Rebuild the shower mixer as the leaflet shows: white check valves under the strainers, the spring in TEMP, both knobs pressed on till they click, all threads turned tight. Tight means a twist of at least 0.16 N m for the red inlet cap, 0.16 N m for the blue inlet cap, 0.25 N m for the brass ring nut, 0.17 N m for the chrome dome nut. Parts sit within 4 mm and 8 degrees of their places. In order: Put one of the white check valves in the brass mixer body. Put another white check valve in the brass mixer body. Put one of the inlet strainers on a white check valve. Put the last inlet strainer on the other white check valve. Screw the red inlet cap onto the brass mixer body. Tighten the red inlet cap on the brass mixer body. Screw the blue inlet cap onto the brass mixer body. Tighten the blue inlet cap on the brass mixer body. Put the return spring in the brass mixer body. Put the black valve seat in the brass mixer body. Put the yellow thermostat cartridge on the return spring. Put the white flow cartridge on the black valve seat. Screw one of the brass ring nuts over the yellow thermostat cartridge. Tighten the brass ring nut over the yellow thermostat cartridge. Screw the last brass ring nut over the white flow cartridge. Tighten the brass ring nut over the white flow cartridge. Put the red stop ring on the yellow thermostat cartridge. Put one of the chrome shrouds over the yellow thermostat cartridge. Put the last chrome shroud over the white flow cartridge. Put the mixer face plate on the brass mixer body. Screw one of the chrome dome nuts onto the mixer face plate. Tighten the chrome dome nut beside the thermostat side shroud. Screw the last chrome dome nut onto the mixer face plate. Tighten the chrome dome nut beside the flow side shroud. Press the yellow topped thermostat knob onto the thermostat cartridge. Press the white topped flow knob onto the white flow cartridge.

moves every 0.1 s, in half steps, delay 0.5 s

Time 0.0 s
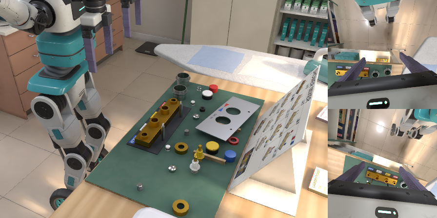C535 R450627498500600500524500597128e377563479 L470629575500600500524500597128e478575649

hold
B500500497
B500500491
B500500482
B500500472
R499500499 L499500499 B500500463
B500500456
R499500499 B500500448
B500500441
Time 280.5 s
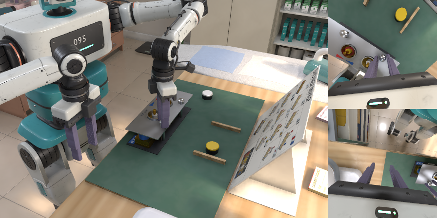C535 R450651414500600500544500590056e385597379 L501670469500600500549500413031e528590539

L500498500500386500500
L500500500500386500500e496484499
L500500500500386500500
L500500500500386500500e494484498
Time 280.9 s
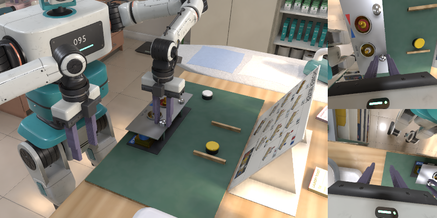C535 R450651414500600500544500590056e385597379 L501670469500600500598500481031e527587538

L500500500500386500500
L500498500500386500500e493480499
L500500500500384500500
L500500500500392500500e491480498
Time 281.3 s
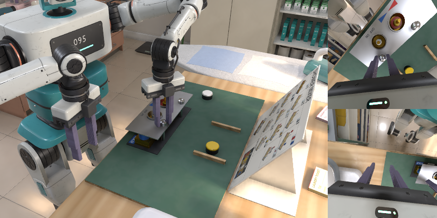C535 R450651414500600500544500590056e385597379 L501670469500600500578500563031e526584538

L500500500499434501500
L500498500500478500500
hold
hold
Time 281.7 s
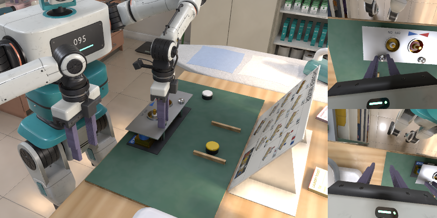C535 R450651414500600500544500590056e385597379 L501670469500600500513500599031e525581537

L500500500500500500469
hold
hold
hold
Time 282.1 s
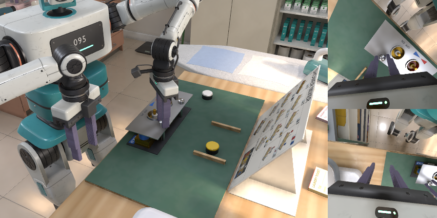C535 R450651414500600500544500590056e385597379 L501670469500600500462500592031e524578537

hold
hold
L499500501500508500500
L500502500500550500500
L500502500500594500500e509516505
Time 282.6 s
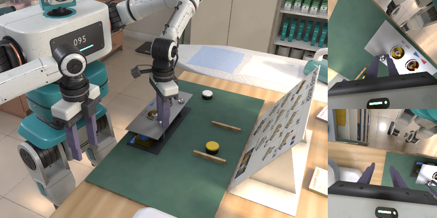C535 R450651414500600500544500590056e385597379 L501670469500600500462500592024e524578537

L499502501500612500500
L499502501500614500500
L499502501500614500500e506516502
L499502501500616500500
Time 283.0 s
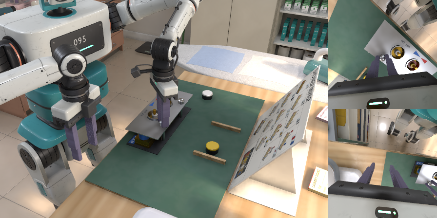C535 R450651414500600500544500590056e385597379 L501670469500600500477500597024e524580537

L499502501500616500500
L499502501501614501500e504514501
L499502501501614501500
L499502501500616500500
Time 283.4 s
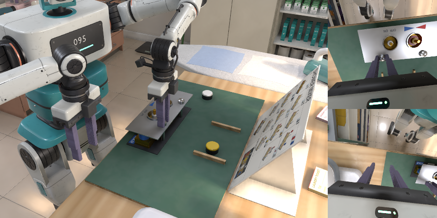C535 R450651414500600500544500590056e385597379 L501670469500600500559500581024e526583538

L499502501500616500500e504514501
L500502503501614501500
L500502503500614500500e501510499
L501502501500616500500
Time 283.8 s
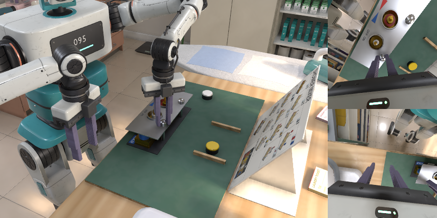C535 R450651414500600500544500590056e385597379 L501670469500600500600500507024e527587538

L501502501500616500500
L501502501500614500500e503510503
L501502501500614500500
L501502501500616500500
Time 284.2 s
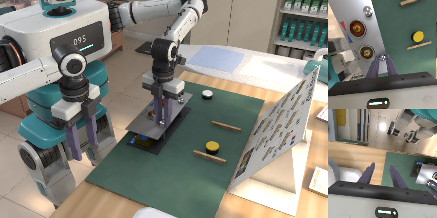C535 R450651414500600500544500590056e385597379 L501670469500600500569500428024e528590538

L501502501500616500500e501508499
L500502500500614500500
L500502500500614500500
L500502500500616500500e501508501
